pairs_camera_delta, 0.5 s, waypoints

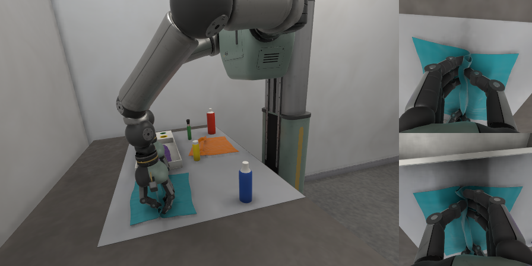R -158 169 756, 16 93 32, 96 -23 16, 0, tips 0 -6 142, 23 5 144, 0 11 146, -23 6 144. L -118 218 592, 17 93 31, -96 22 -16, 0, tips 0 6 142, 23 -7 145, 0 -12 146, -23 -8 144. Base. Camera 394, -8 -95 -30

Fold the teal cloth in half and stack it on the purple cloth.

R: position x=-2 y=-25 z=-8 rotation rx=-0.5 ry=-0.7 rz=+2.6 thumb thumb_x=+0 thumb_y=+8 thumb_z=-3 index index_x=+0 index_y=-2 index_z=+0 middle middle_x=+0 middle_y=-6 middle_z=-2 ring ring_x=+0 ring_y=-3 ring_z=+0 | L: position x=-2 y=-25 z=-8 rotation rx=-0.2 ry=+0.0 rz=+0.6 thumb thumb_x=+0 thumb_y=-7 thumb_z=-3 index index_x=+0 index_y=+2 index_z=+0 middle middle_x=+0 middle_y=+8 middle_z=-2 ring ring_x=+0 ring_y=+4 ring_z=-1 | base forward=+0 left=+0 turn_left=+0.0
